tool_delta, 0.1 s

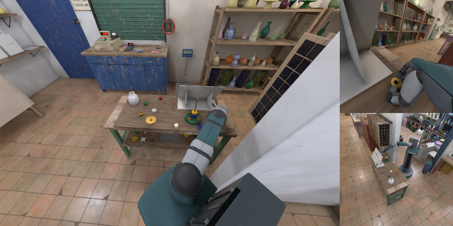R 473 829 805, -20 86 46, 92 0 39, 13, tips 17 27 107, 17 65 108, 6 44 69. Base. Head -37 46. Camera 854, 0 72 69, 100 0 0

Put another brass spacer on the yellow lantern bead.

R521479465501500498487t500506497i501492497m500500498 B500500500
